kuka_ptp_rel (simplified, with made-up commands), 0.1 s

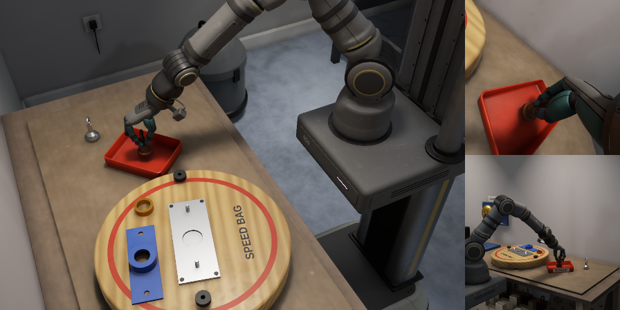R joints 39 30 21 104 -37 12 29, 543 -174 928, 0 1 -100, 94 -34 0, 3, tips 13 30 104, 18 45 105, 4 47 105. Torso joints 567. Base. Camera 706 725 1752, -28 -65 -70, -91 42 -2

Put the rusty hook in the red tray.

PTP_REL {A1 -0.63, A2 0.38, A3 -0.75, A4 -0.02, A5 -0.27, A6 -0.51, A7 0.41}
GRIP(0.0)
